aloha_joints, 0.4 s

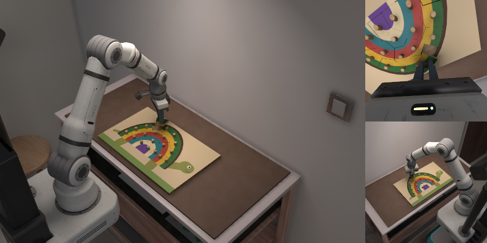R joints -14 34 105 -1 41 -143, 573 126 877, 0 -1 -100, 39 92 0, 11. Torso joints 474. Base. Camera -346 -1012 2068, 52 57 -64, 72 -70 -3
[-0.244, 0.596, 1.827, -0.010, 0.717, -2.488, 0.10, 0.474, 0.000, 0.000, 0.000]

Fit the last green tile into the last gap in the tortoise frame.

[-0.271, 0.591, 1.851, -0.011, 0.696, -2.653, 0.00, 0.474, 0.000, 0.000, 0.000]
